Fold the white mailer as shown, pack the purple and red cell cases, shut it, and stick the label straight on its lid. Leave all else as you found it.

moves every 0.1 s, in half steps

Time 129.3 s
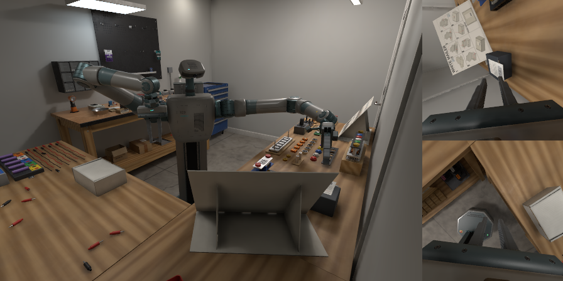C521 R430597498500600500401500484032e349519523 L621608461467546418528588538034e631574601

L482584461
L478576449
L478558449
L479536454
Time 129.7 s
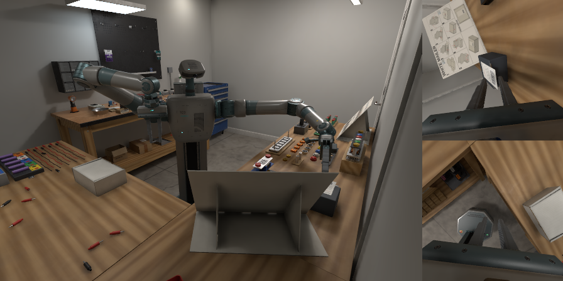C521 R430597498500600500401500484032e349519523 L618620453466546418528588538034e630576594

L483520466
L489506479
L494494491500498500466
hold
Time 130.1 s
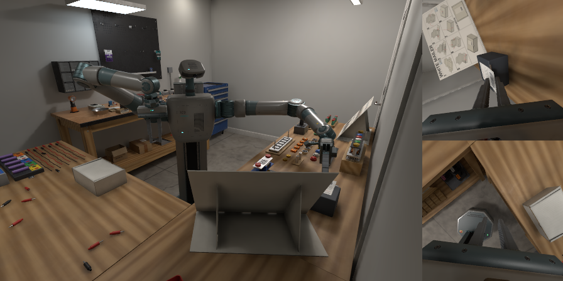C521 R430597498500600500401500484032e349519523 L617621450467546418528588538003e629576589

hold
L500506504501500498500
L500502504
L500490504e499490494
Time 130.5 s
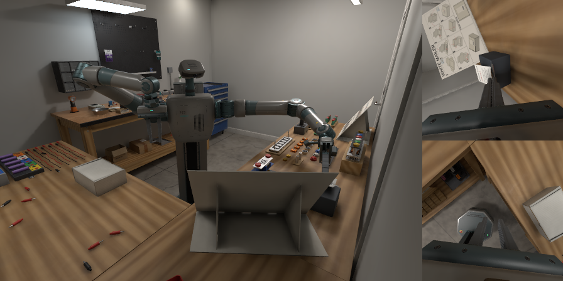C521 R430597498500600500401500484032e349519523 L617620449467545417527589537000e629576589

L500472504e498478496
L500442504
L497414505500498500500
L494398513500488500500
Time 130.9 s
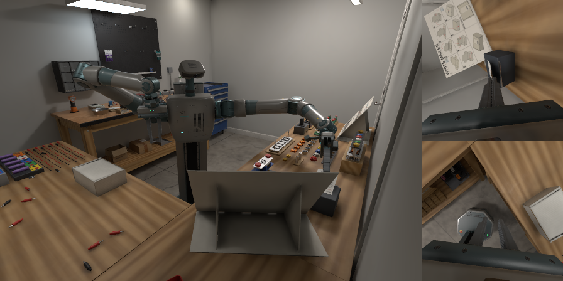C521 R430597498500600500401500484032e349519523 L617612450467545417528588538000e629572590

L491390522500478500500e502462534
L477396530501470498500
L462406535501470498500
L449418537500470500500e500472538
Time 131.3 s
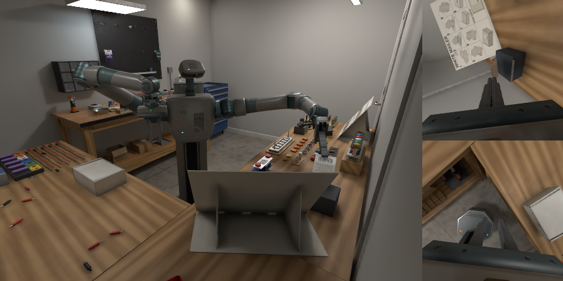C521 R430597498500600500401500484032e349519523 L614598453478546414523588541000e629566597

L439430537500468500500e502492527
L427442537500468500500e502504515
L422448539499466502500e502510501
L405454542497464501500e499504483
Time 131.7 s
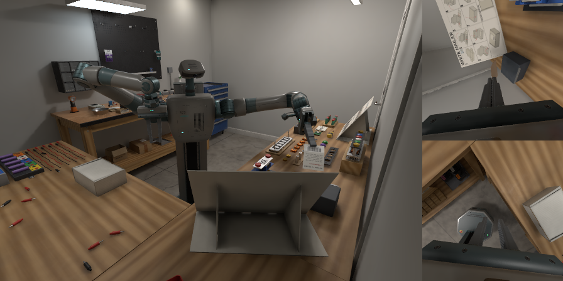C521 R430597498500600500401500484032e350519523 L604589459493547412516588545000e630565601

L386458547497458501500
L367466551498454499500
L357474555497450501500
L361482553497452501500e451408371
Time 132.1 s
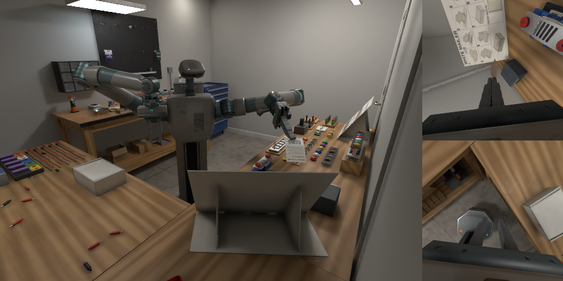C521 R430597498500600500401500484032e350519523 L582583468517546413503588548000e628561592

L372490547497456501500
L393494539497462501500
L414498532500470500500
L441500522500480500500
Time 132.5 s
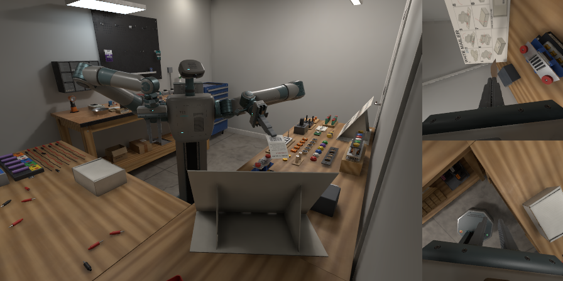C521 R430597498500600500401500484032e350519523 L566582473533545417494589546000e618547571

hold
hold
hold
hold
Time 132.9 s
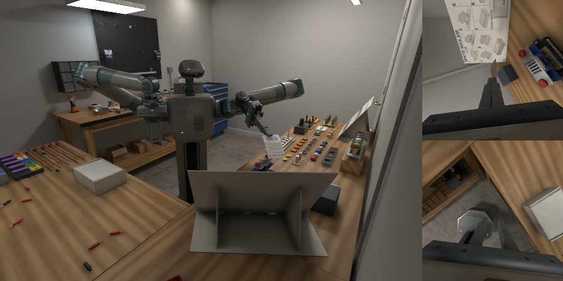C521 R430597498500600500401500484032e350519523 L562583475536545419492589546000e614544565

hold
hold
hold
L499500502
hold
hold
L499500502
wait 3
B500500499
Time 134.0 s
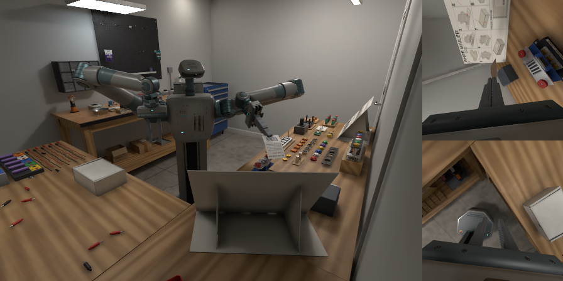C521 R430597498500600500401500484032e349519523 L562583475536546419492588546000e614544565

L501498503 B500500492
B500500481
B500500468
B500500457
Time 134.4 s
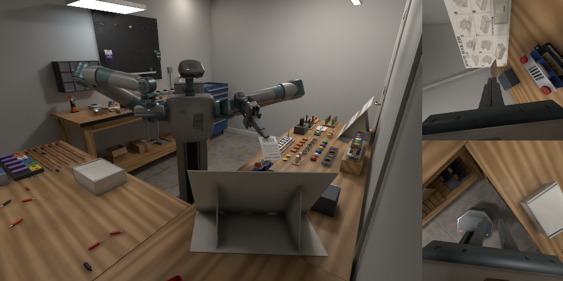C521 R425597499500600500401500488032e345519528 L556583470532546417494588546000e612544558

B500500446
B500500437
B500500429
B500500424
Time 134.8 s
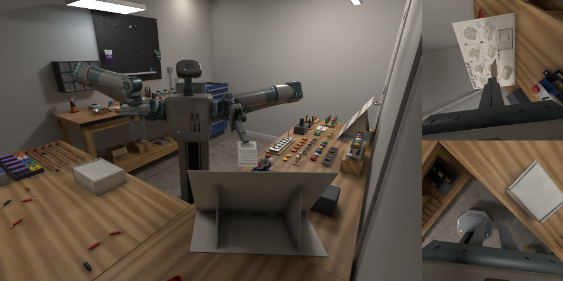C521 R405597507500600500400500506032e332519549 L529583456518546413503588547000e599544533

B500500419
B500500417
B500500417
B500500420
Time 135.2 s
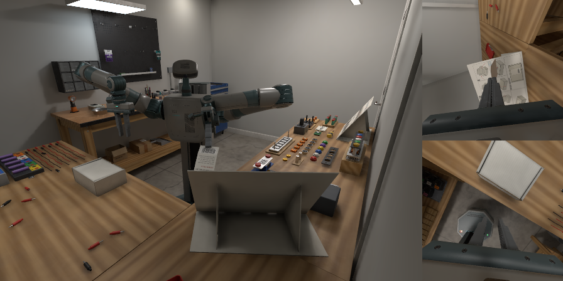C521 R381597523500600500404500529032e320519581 L490583445497546411513588545000e577544504

B500500423
B500500429
B500500437
B500500447
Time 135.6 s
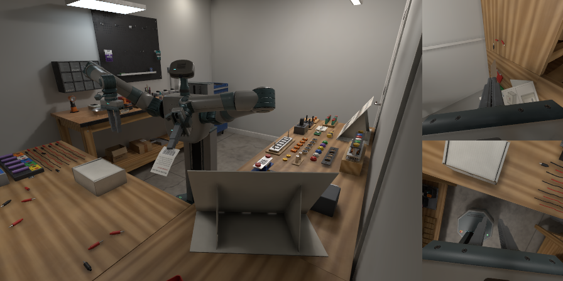C521 R364597542500600500412500547032e315519611 L455583443479546413522588541000e551544483

B500500457
B500500468
B500500480
hold
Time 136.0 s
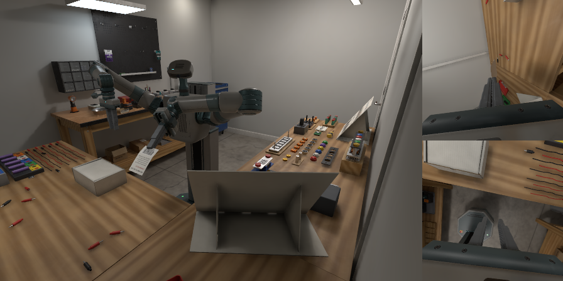C521 R357597551500600500417500555032e316519625 L439583444471546416526588539000e538544475

hold
hold
hold
hold
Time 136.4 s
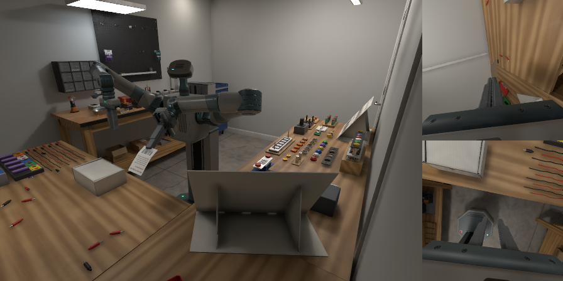C521 R357597552500600500417500556032e316519626 L438583444471546416526588539000e537544475

R488502478 L479500515
R475504454 L454502528
R457508417500502500500 L422506546500502500500
R444510392e506514419 L399508560e362462483
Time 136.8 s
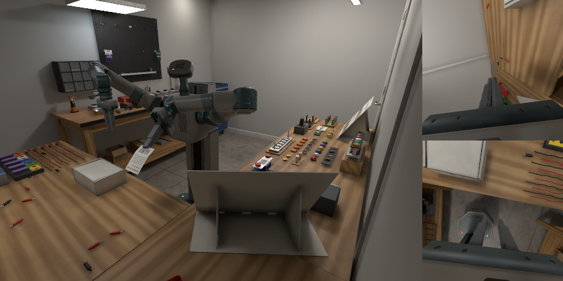C521 R354597546500600500417500556032e315520621 L432584447470546416526588539000e530542473

R437512371500504500500e512518401 L380510571500504500500e336458487
R432512359e517520390 L370512580e321462497
R433512350497504501500e523528380 L364514583e311470505
R437514343e530534373 L360516585500504500500e312482515
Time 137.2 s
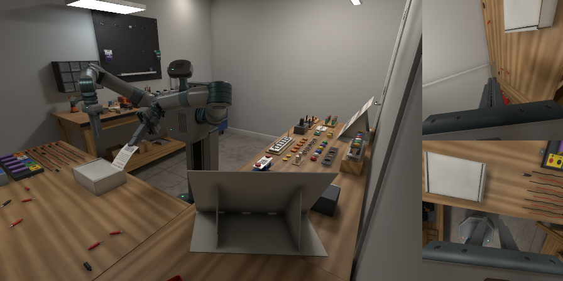C521 R344599525501600501418500558032e318523605 L413586459469546416527588538000e503535472

R443514338497504501500 L360516585e317490525
R453514337 L362520586500504500500e326480540
R469510342 L363524584e330474557
R487508351496502502500 L366526584500504500500e338484564
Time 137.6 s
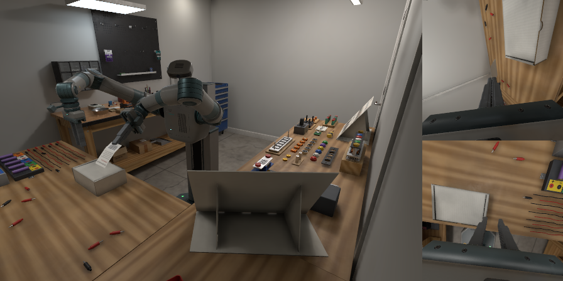C521 R335602499501600501419500559032e325530583 L390589472468546417528588538000e474532478

R512506375 L370532580e350506560
R528504402496502502500 L381536574e366524553
R529500438498502503500 L405544559501504503500
L432544545
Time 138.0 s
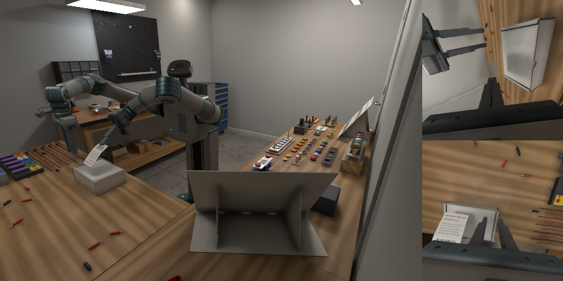C521 R337603482501600501420500560032e334535567 L370595483468546417528588538000e451533487

L461534528499504502500
hold
L494506506
hold
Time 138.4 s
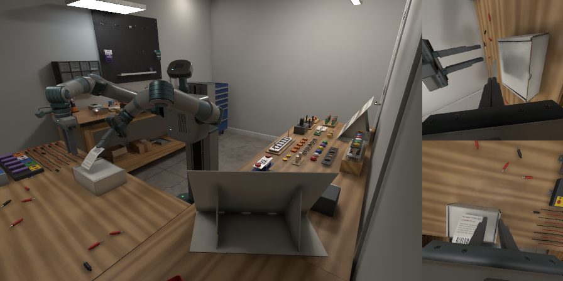C521 R338603480500600500420500560032e336535566 L365599487466545418528588537000e445536489

hold
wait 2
R503498502
R504498500 L504496500
hold
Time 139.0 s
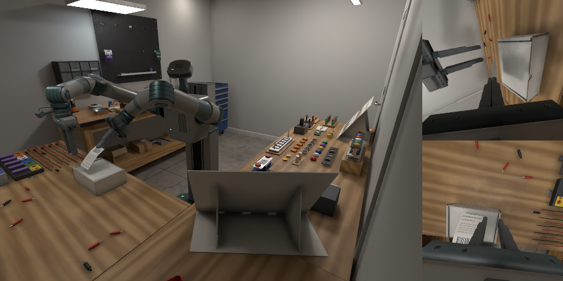C521 R338603480500600500420500560032e336535566 L365599486466545418528588537000e446537489

hold
hold
hold
L504518500
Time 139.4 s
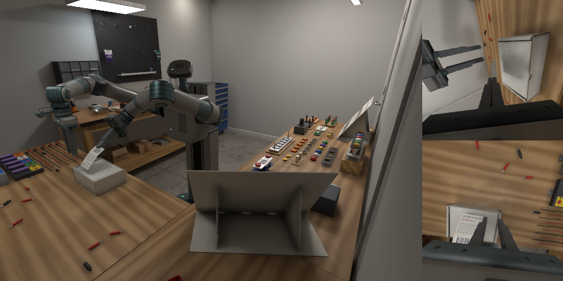C521 R338603480500600500420500560032e336535566 L365599486466545418528588537000e446536489

R507500500 L504540500500498500500
R529502487 L508558505e479520503
R555510473 L510562511e474508515
R583526462 L514560516e473506516
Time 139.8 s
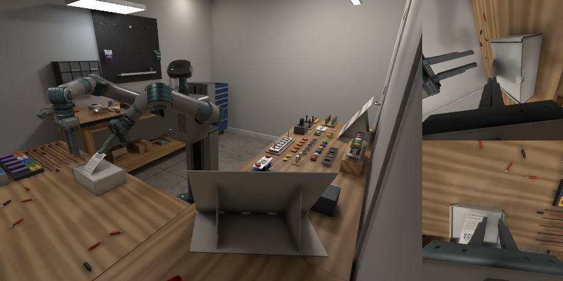C521 R343604477500600500420500560032e338535564 L366608487467545417528588537000e443539490

R595542460 L518556521
R586562471 L516554519
R564574484 L513548517
R536578494 L507534511
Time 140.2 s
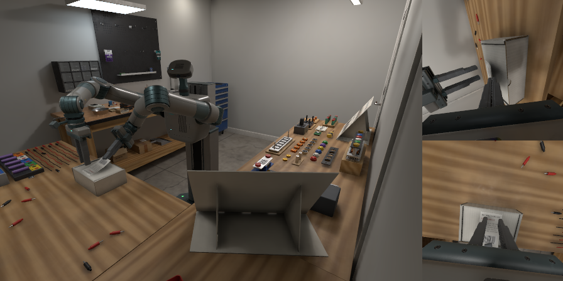C521 R355614473499600500420499560032e343538557 L368616490467545417528588537000e439542491

R518572502498498499500 L505518508
R508562503
R503550502
R503532502
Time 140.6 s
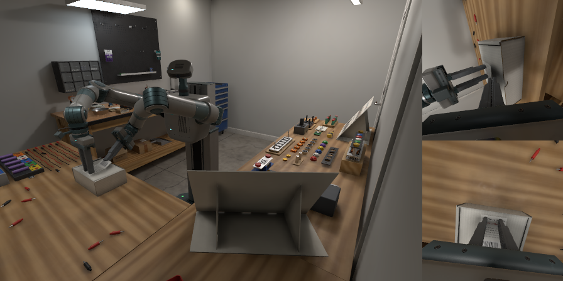C521 R357623473500600500420500560032e342543556 L368618490467545417528588537000e438544491

L504496505502500501513
L510488522e493470522
L519476542501500498509e488450538
L525462562e483432553
